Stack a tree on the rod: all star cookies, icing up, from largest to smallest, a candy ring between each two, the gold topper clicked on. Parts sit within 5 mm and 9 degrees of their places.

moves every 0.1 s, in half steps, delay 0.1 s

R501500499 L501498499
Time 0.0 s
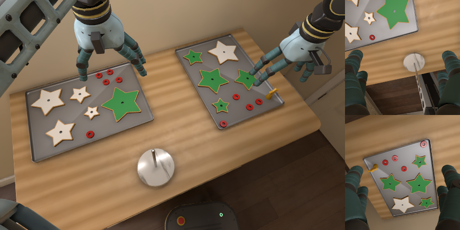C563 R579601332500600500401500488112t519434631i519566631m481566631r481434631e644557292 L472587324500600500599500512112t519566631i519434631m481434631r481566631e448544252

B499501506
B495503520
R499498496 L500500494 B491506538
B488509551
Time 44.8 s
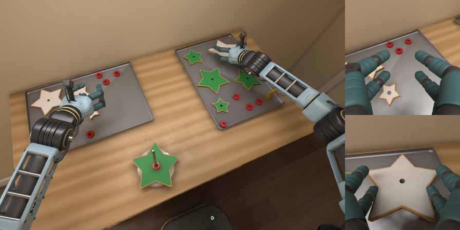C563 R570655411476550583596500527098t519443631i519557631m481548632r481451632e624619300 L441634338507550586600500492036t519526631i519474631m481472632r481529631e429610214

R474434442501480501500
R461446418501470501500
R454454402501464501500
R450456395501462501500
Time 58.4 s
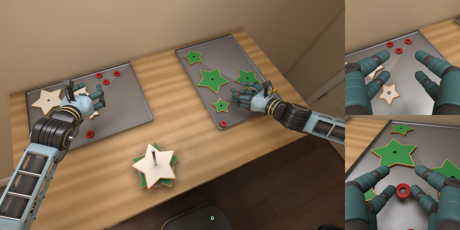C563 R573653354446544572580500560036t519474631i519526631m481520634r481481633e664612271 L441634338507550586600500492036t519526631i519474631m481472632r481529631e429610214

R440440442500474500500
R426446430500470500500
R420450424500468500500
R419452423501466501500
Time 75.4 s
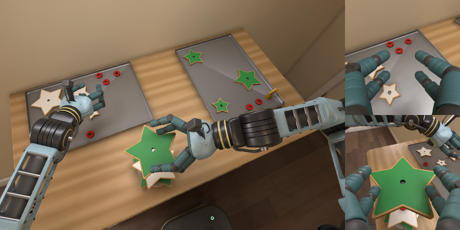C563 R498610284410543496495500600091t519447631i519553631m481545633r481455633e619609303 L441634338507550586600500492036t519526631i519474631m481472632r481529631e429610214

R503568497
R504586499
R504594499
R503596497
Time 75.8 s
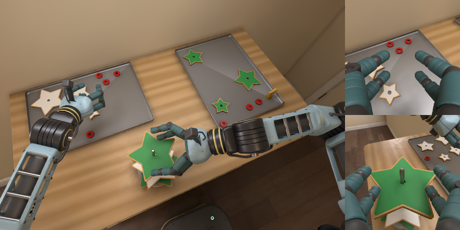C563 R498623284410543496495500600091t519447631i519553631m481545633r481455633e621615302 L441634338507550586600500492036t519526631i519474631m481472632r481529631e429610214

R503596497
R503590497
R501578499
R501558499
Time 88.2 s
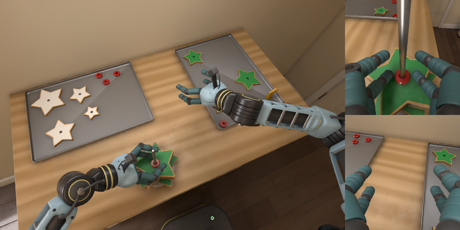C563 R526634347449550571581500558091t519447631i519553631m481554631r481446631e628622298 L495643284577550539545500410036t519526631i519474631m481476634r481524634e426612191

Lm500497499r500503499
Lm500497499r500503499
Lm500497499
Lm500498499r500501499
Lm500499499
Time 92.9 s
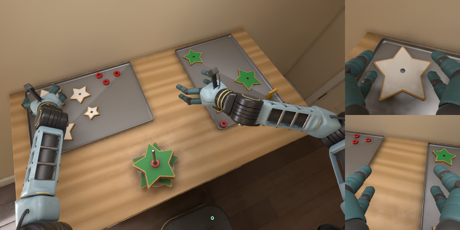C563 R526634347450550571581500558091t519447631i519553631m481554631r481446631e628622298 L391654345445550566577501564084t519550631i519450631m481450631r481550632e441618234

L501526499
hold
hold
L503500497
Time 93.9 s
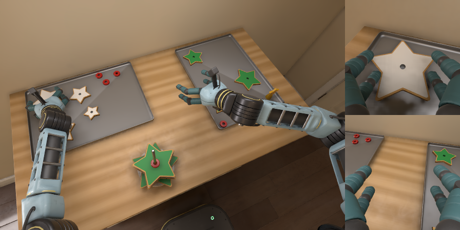C563 R526634347449550571581500558091t519447631i519553631m481554631r481446631e628622298 L391659345445550566577501564084t519550631i519450631m481460632r481550632e442620235

Lm500511501
Lm500512501
hold
Lm500514500
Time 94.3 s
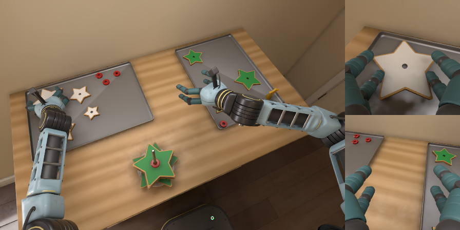C563 R526634347449550571581500558091t519447631i519553631m481554631r481446631e628622298 L391659345444550566577501564084t519550631i519450631m481462633r481547631e442620235

hold
hold
L501476499
L504452496500502500500
L513432487500508500500
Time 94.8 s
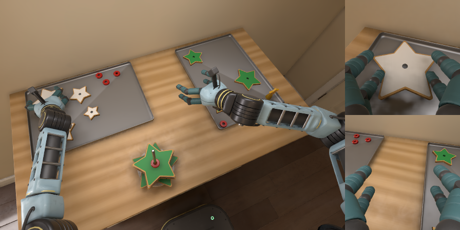C563 R526634347449550571581500558091t519447631i519553631m481554631r481446631e628622298 L391658345444550566577501564084t519550631i519450631m481462634r481547631e442620235

L526426478500516500500
L543434464500528500500
L557446455501538501500
L565456447501542501500e455478415
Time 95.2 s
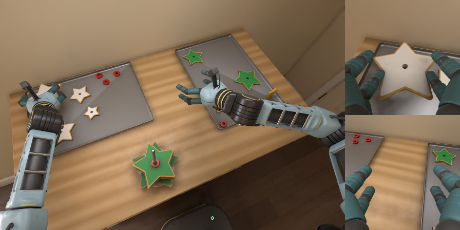C563 R526634347449550571581500558091t519447631i519553631m481554631r481446631e628622298 L396645342452550572584501555084t519550631i519450631m481462634r481547631e436616228

L568460447500546500500
L570460445501546499500
L571462447501546499500
L570460448501546499500
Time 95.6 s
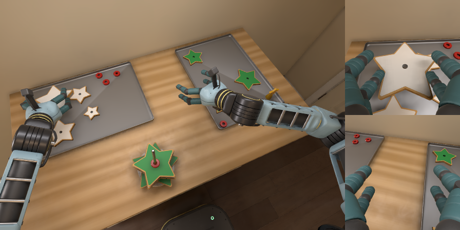C563 R526634347449550571581500558091t519447631i519553631m481554631r481446631e628622298 L409638333473550582595501531084t519550631i519450631m481462634r481547631e429612212

L570460448500548500500
L570460448501548499500
L570460448501546499500
L570460448501546499500
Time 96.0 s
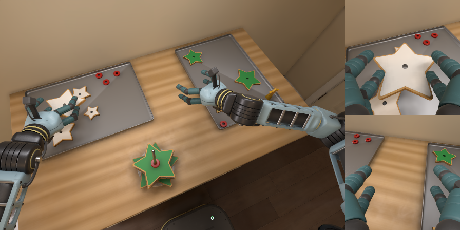C563 R526634347449550571581500558091t519447631i519553631m481554631r481446631e628622298 L420633325494549587600501506084t519550631i519450631m481462634r481547631e426609200

L570460448500546500500
L570460448500548500500
L570460448501548499500
L570460448501548499500
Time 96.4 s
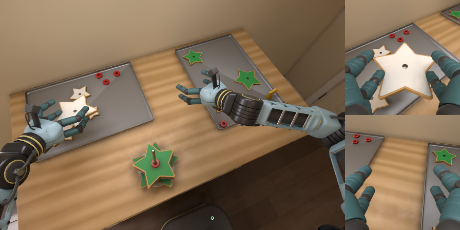C563 R526634347449550571581500558091t519447631i519553631m481554631r481446631e628622298 L434625315520549585597501476084t519550631i519450631m481462634r481547631e426607193

L570460448501546499500
L570460448501546499500
L570460448500548497500
L570460448500548497500
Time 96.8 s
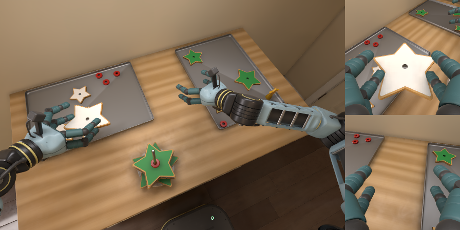C563 R526634347449550571581500558091t519447631i519553631m481554631r481446631e628622298 L446619306543548576587501450084t519550631i519450631m481462634r481547631e426606189

L568462450500548500500
L568462450500546500500
L571460450501546499500
L571460450500546497500
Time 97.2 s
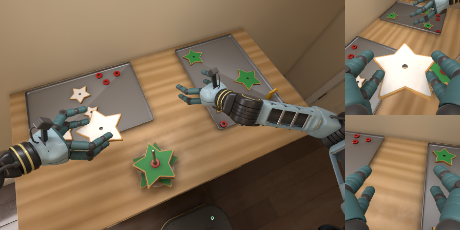C563 R526634347449550571581500558091t519447631i519553631m481554631r481446631e628622298 L457613298560549563572501430084t519550631i519450631m481462634r481547631e426606189

L567462451500546497500e497494523
L555468459500538500500
L543476469500530500500
L526486480
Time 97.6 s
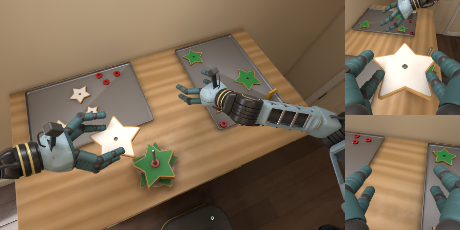C563 R526634347449550571581500558091t519447631i519553631m481554631r481446631e628622298 L469606288576548544550501413084t519550631i519450631m481462634r481547631e426605192

hold
hold
hold
hold
L523500495501500499500
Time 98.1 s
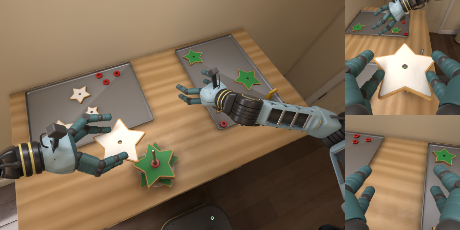C563 R526634347449550571581500558091t519447631i519553631m481554631r481446631e628622298 L472605287578548540545500411084t519550631i519450631m481462634r481547631e426605193

L544500490503500497500
L562500486504500496500
L569500482504500493500
L569500482504500493500
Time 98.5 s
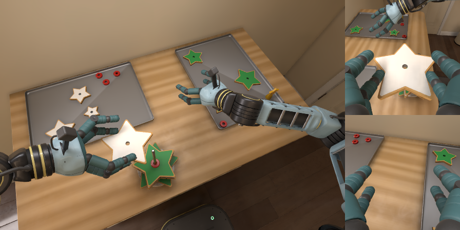C563 R526634347450550571581500558091t519447631i519553631m481554631r481446631e628622298 L477605286579546540545501411084t519550631i519450631m481462634r481547631e426605192

L564502485504500493500
L548504489
L530506493
L516508496
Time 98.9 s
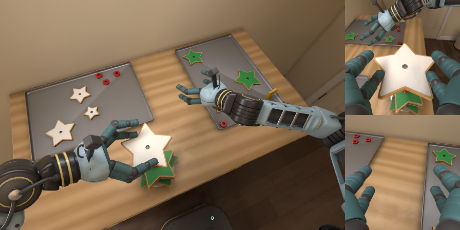C563 R526634347449550571581500558091t519447631i519553631m481554631r481446631e628622298 L489606283581542542545501411084t519550631i519450631m481462634r481547631e426605190

L506512497
L503514497
L501516499
L501516499
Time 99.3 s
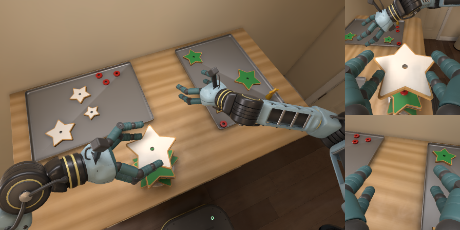C563 R526634347449550571581500558091t519447631i519553631m481554631r481446631e628622298 L490608283581542541545501411084t519550631i519450631m481462634r481547631e426605189

L501520499
L503536497
L503556497
L501574499
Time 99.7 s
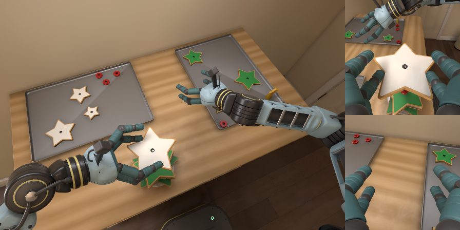C563 R526634347449550571581500558091t519447631i519553631m481554631r481446631e628622298 L490612283581542541545501411084t519550631i519450631m481462634r481547631e426606188

L501584499
L500590497500500500500
L501590496
L501582496
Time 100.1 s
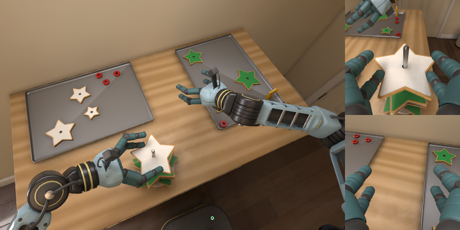C563 R526634347449550571581500558091t519447631i519553631m481554631r481446631e628622298 L490626283581542541545501411084t519550631i519450631m481462634r481547631e426608186

L501570499
L501550499
L501532499
L501516499
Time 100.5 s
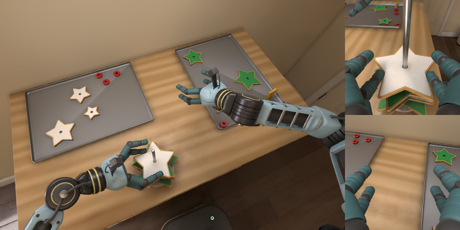C563 R526634347449550571581500558091t519447631i519553631m481554631r481446631e628622298 L490639283581541541545501411084t519550631i519450631m481462634r481547631e427611186

hold
hold
hold
Lm500491500r500507500
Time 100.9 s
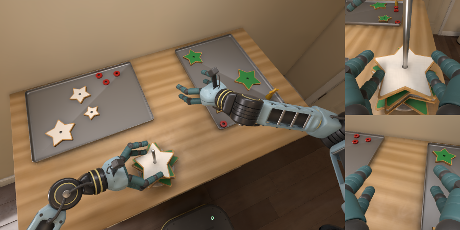C563 R526634347449550571581500558091t519447631i519553631m481554631r481446631e628622298 L490642283581542541545501411084t519550631i519450631m481462634r481547631e427611186

Lm500483498r500510499
Lm500481497r500511499
Lm500482496r500507499
Lm500494498r500501500
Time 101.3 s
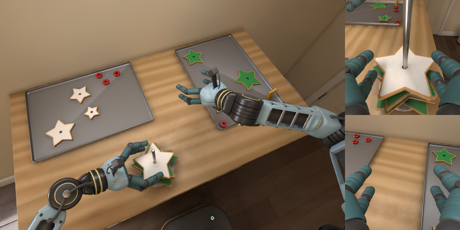C563 R526634347449550571581500558091t519447631i519553631m481554631r481446631e628622298 L490642283581542541545501411084t519550631i519450631m481450633r481554631e427611186

Lm500501499r500497500
Lm500504500
Lm500503500
Lm500502500
hold
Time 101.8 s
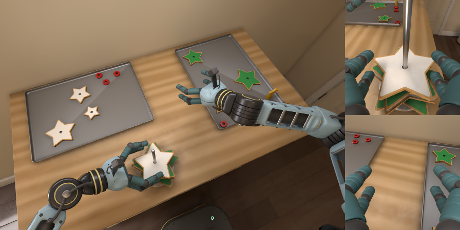C563 R526634347449550571581500558091t519447631i519553631m481554631r481446631e628622298 L490642283581542541545501411084t519550631i519450631m481446631r481554631e427611186

hold
L499476496t500488500i500512500m500511500r500487500
L492456494m500512500
L463450497500494500500t500488500i500512500m500511500r500487500
L438460508500488500500t500488500i500512500m500511500r500488500
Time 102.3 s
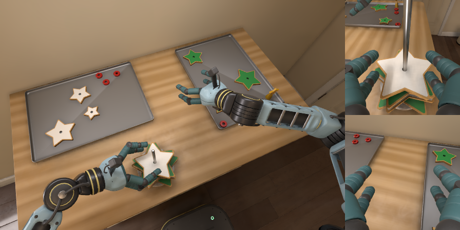C563 R526634347449550571581500558091t519447631i519553631m481554631r481446631e628622298 L489637283581542542545501411065t519540631i519459631m481455631r481544631e427610186

L430480540500476500500t500488500i500512500m500511500r500488500
L436496574500466500500t500493500i500511500m500512500r500488500
L444506600500458500500t500495500i500505500m500511500r500494500e495512544
L447510609499456501500i500504500m500505500r500495500
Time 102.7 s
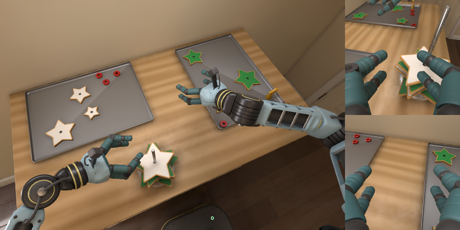C563 R526634347450550571581500558091t519447631i519553631m481554631r481446631e628622298 L477634291574542553558501419041t519528631i519471631m481468631r481531631e427609185

L447510609500454503500t500499500i500501500r500499500
L447510609500454503500t500496499i500508499m500506499r500493499
L447508609501454501500t500499500i500501500m500503500r500497500
L448510610500454500500t500494499i500508498m500509498r500492499
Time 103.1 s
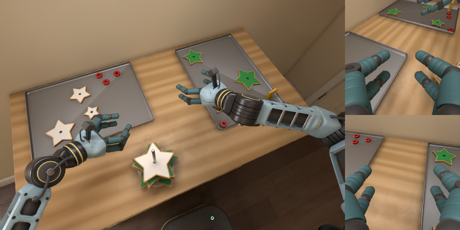C563 R526634347450550571581500558091t519447631i519553631m481554631r481446631e628622298 L467636311557543570578500437034t519525631i519476631m481473631r481527631e426612195

L450512609500454500500t500501500i500498500m500500499r500500501e509496575
L454514607500454503500m500499500r500501500
L455514603500454503500
L458516600501452501500
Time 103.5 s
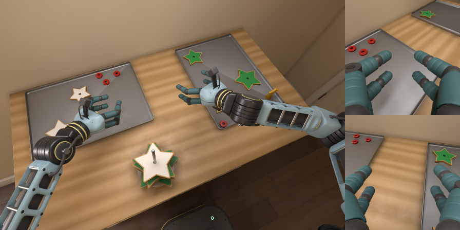C563 R526634347450550571581500558091t519447631i519553631m481554631r481446631e628622298 L457639331536544582592500460033t519525631i519476631m481475630r481525631e428612208

L461520597501452501500r500501500
L467522595501452501500
L470524592501454501500
L471524590501454501500
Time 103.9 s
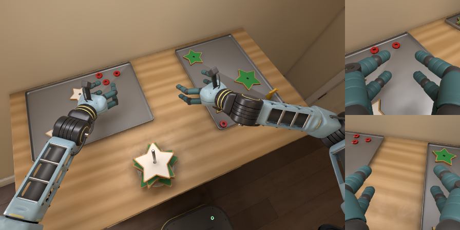C563 R526634347450550571581500558091t519447631i519553631m481554631r481446631e628622298 L449643349512544589599500487035t519526631i519475631m481474631r481526631e432610222

L472526589501454501500
L474526585500454500500
L478522569500460500500
L485518551501470501500
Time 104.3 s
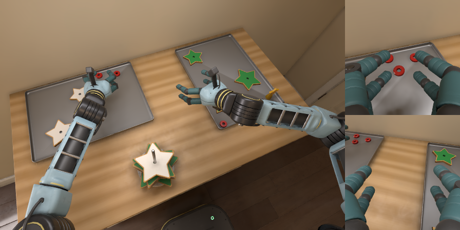C563 R526634347450550571581500558091t519447631i519553631m481554631r481446631e628622298 L443647364488544589599500514035t519526631i519474631m481474631r481526631e442615237

L494508528501482501500
L500504511
L501500501
hold
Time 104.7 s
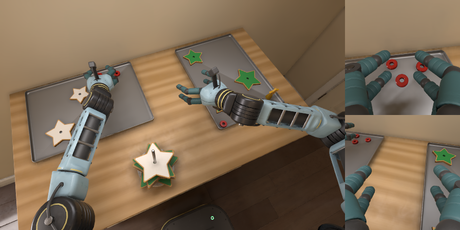C563 R526634347449550571581500558091t519447631i519553631m481554631r481446631e628622298 L441649370479544587597500524035t519526631i519474631m481474631r481526631e450617245

hold
L501514501
L500530506
L499538507
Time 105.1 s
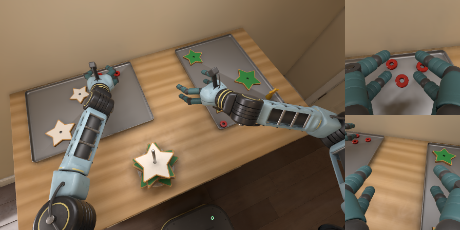C563 R526634347449550571581500558091t519447631i519553631m481554631r481446631e628622298 L441651370478544587597500524035t519526631i519474631m481474631r481526631e451617245

L497536506
L499532501
L499526499
L500516497
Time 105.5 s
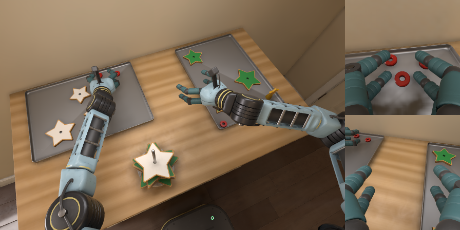C563 R526634347449550571581500558091t519447631i519553631m481554631r481446631e628622298 L440657372478544587597500524035t519526631i519474631m481474631r481526631e454620247

hold
L501500496
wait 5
L500498494
hold
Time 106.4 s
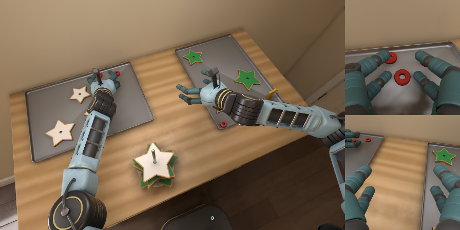C563 R526634347449550571581500558091t519447631i519553631m481554631r481446631e628622298 L440659372478544587597500524035t519526631i519474631m481474631r481526631e455621248

hold
hold
Lm500505500r500496500
Lm500503501r500497501
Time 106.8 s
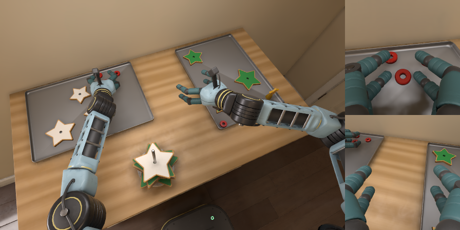C563 R526634347449550571581500558091t519447631i519553631m481554631r481446631e628622298 L440659371478544587597500524035t519526631i519474631m481474631r481526631e455621248

Lm500503501r500497501
Lm500503501r500497501
Lm500503501r500497501
Lm500504500r500496500
Lm500505500r500496500
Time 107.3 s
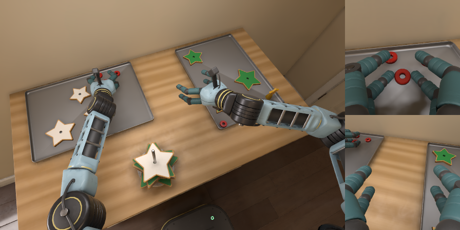C563 R526634347449550571581500558091t519447631i519553631m481554631r481446631e628622298 L440659371478544587597500524035t519526631i519474631m481479632r481522632e455621248

Lr500496500
Lm500504500r500497501
hold
Lr500496500
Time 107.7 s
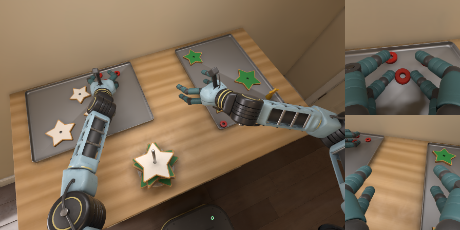C563 R526634347449550571581500558091t519447631i519553631m481554631r481446631e628622298 L440659371478544587597500524035t519526631i519474631m481480633r481521633e455621248

hold
hold
L501476496
L501452493
L509432483500506500500
